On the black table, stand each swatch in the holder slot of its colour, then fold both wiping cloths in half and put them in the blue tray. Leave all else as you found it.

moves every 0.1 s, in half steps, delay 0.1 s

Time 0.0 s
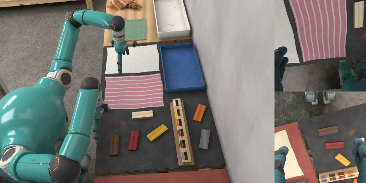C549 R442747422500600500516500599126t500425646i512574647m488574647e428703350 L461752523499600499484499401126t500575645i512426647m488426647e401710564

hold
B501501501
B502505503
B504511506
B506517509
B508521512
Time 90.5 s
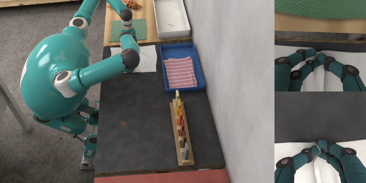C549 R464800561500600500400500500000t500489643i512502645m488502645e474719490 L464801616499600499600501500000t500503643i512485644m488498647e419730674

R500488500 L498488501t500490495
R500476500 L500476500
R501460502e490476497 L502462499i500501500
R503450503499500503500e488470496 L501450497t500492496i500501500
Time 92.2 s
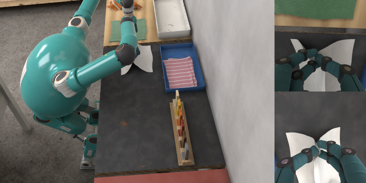C549 R469776560499600500400499499000t500489643i512502645m488501645e470709486 L469777614499600500600501500000t500498642i512487643m488502646e422724672

R560438457500498494500e488480464 L560438457500498494500
R566448450499498492500e489486461 L565448451499498492500
R557464458500498494500e493492471 L554464457500498494500
R531484479499500496500e497498486 L530484478500500496500
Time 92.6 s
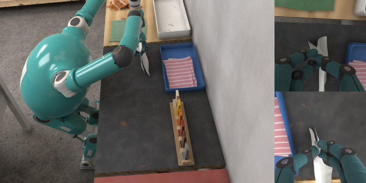C549 R482762552502600500400502498000t500489643i512502645m488501645e467705478 L482763605502600500600498502000t500498642i512487643m488502646e435721664

R509496494
L499500503
hold
hold
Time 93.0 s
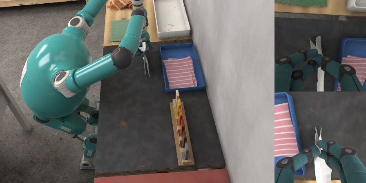C549 R486760549504600500400504498000t500489643i512502645m488501645e467705476 L486761603504600500600496502000t500498642i512487643m488502646e439720661

hold
hold
R506500498 L506500498
R537500484500500496500 L537500484500498496500
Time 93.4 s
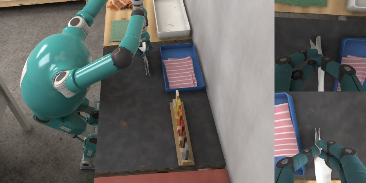C549 R486760549504600500400504498000t500489643i512502645m488501645e467705476 L486761602504600500600496502000t500498642i512487643m488502646e438720661

R572500470500498489500 L572500470500498489500
R591500464501498487500e504508483 L589500465501498487500e547496456
R593502468500498485500e503508490 L593502470500498485500e543496457
R591506479500500483500e507512502 L593506481499500481500e536502465
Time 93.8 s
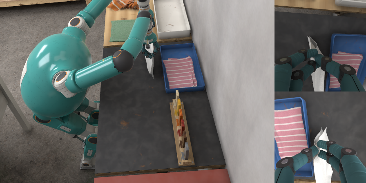C549 R500760544510599500401510497000t500489643i512502645m488501645e468707474 L498761597510599500599490503000t500498642i512487643m488502646e446720655

R593516489499500481500e511518511 L591516492501500480500
R585534497499500481500e513524512 L584536499501500480500
R575558499499500481500e517534511 L575558500499500481500
R567570502502500482500e520538512 L568572503500500483500
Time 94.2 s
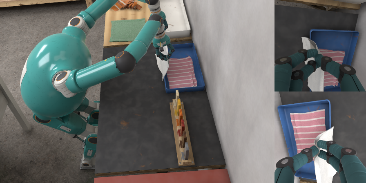C549 R519764541522597500403522497000t500489643i512502645m488501645e470711475 L518765595523597501597477503000t500497642i512487643m488502646e453722648

R565574502500498485500e518540512 L565574502500500485500
R565574502500498485500e518540519 L567572502500498485500
R567572502501500487500 L568572503501500487500
R565570502502500488500 L566570504499500487500
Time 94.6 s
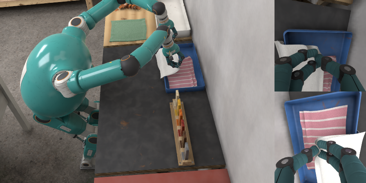C549 R534779542533594501406533497000t500489643i512502645m488501645e474719479 L533780595533594501594467503000t500497642i512487643m488502646e458729646

R561566502500500489500 L562564504500500489500
R549554500499500492500 L548554503499500492500
R534540499500500494500 L535540501500500494500
R518520502 L518520502
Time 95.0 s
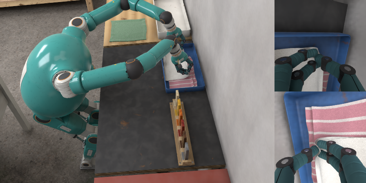C549 R547792542540592501408540497000t500489643i512502645m488501645e477730484 L546793596539592501592461503000t500497642i512487643m488502646e462737641

R506506500
R500500500 L501500502
hold
Ri500492496 Li500501500m500510494
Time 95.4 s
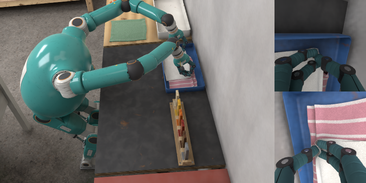C549 R550795542541591501409541497000t500489643i512502645m488501645e478732485 L548796596541591501591459503000t500497642i512487643m488502646e463739640

R508500499t500506497i500498498m500497497 L506500500t500500499i500499501m500503497
R517500500t500496501i500510501m500510501 L515500500t500514502i500495502m500488500
R524498501t500490502i500518502m500518501 L526496501t500523504i500493503m500482501
R529490502t500488503i500518502m500519502 L530490499t500523504i500493502m500480501
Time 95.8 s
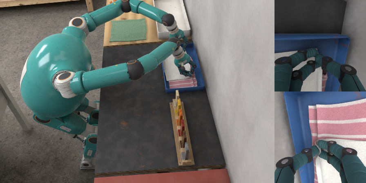C549 R551795542541591501409541497000t500489643i512504645m488504645e478733486 L550796596541591501591459503000t500499641i512486644m488500645e464739639

R529478502i500511501m500512501 L530478499m500484502
R523468499t500497500m500505500 L526468501
R513452501 L513452501
R500440500 L498440501
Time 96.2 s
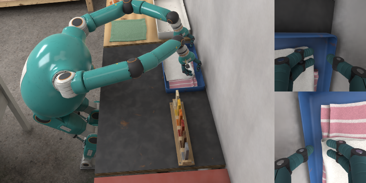C549 R557791543541591501409541497026t500478646i512521647m488521647e478734492 L556792596541591501591459503025t500522645i512479646m488481646e467739634

R480426499501500502500e490450491 L479424502501500502500
R462416496500500506500 L460418503500500504500
R441412491500502511500 L439414504500500511500
R422420488500502515500 L423418507500500515500
